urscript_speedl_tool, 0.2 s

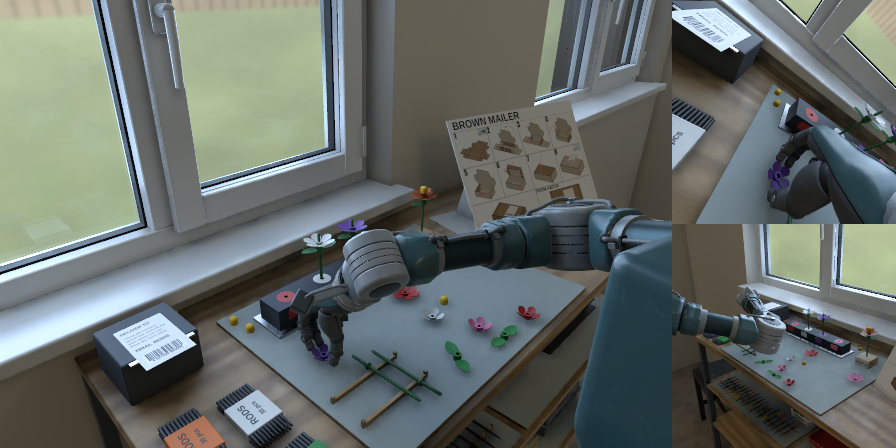R -33 502 609, -1 100 0, -59 0 81, 35, tips 15 21 125, 24 71 126, 6 71 126, -10 40 64, -21 39 57. Base. Camera 1329, -1 42 91, 100 3 0

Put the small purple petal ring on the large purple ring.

speedl(in_tool([-0.004, 0.004, -0.034, 0.00, 0.00, 0.00]), a=5)
rq_move(202)
set_thumb([0.000, 0.000, 0.000])
set_index([0.000, 0.000, 0.000])
set_middle([0.000, 0.000, 0.000])
set_ring([0.000, 0.000, 0.000])
set_little([0.000, 0.000, 0.000])
set_base([0.000, 0.000, 0.00])
